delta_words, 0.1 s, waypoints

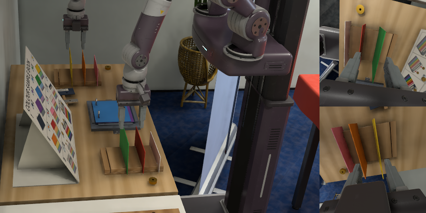R -264 851 1968, 0 100 0, -98 0 -20, 50. L -14 839 1385, 0 100 0, -98 1 -22, 50. Base. Camera 996, 4 49 87, 100 -9 0

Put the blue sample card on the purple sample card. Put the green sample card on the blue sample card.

R right 3 up 2 away 1 tipaway 0 L right 3 up 1 tipaway 0 B500500500
